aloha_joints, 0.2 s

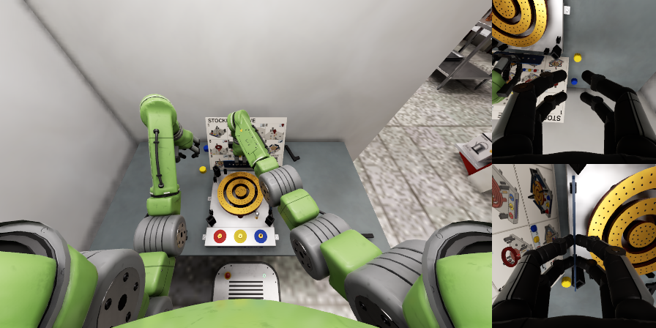R joints -23 35 32 27 142 114 -15, 609 27 153, 0 0 -100, -100 0 0, 0, tips 19 -5 145, 18 7 146, -18 7 145, -18 -5 145. L joints 4 -18 84 63 61 -149 -29, 528 227 324, 28 1 -96, -7 100 -1, 20, tips 19 18 146, 18 -18 147, -18 -18 147, -18 18 147. Torso joints 830. Base. Head 0 55. Camera 107 1 845, 57 0 -82, 0 -100 0
[0.067, -0.311, 1.470, 1.099, 1.068, -2.601, -0.498, 0.16, 0.019, 0.018, 0.146, 0.018, -0.018, 0.147, -0.018, -0.018, 0.147, -0.018, 0.018, 0.147, -0.403, 0.612, 0.550, 0.466, 2.482, 1.991, -0.259, 0.00, 0.019, -0.005, 0.145, 0.018, 0.007, 0.146, -0.018, 0.007, 0.145, -0.018, -0.005, 0.145, 0.830, 0.000, 0.000, 0.000, 0.001, 0.961]

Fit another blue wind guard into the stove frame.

[0.067, -0.311, 1.469, 1.099, 1.069, -2.601, -0.499, 0.16, 0.019, 0.018, 0.146, 0.018, -0.018, 0.147, -0.018, -0.018, 0.147, -0.018, 0.019, 0.147, -0.411, 0.695, 0.460, 0.416, 2.484, 1.952, -0.234, 0.00, 0.019, 0.025, 0.124, 0.018, -0.037, 0.110, -0.018, -0.035, 0.111, -0.018, 0.037, 0.111, 0.830, 0.000, 0.000, 0.000, 0.001, 0.961]
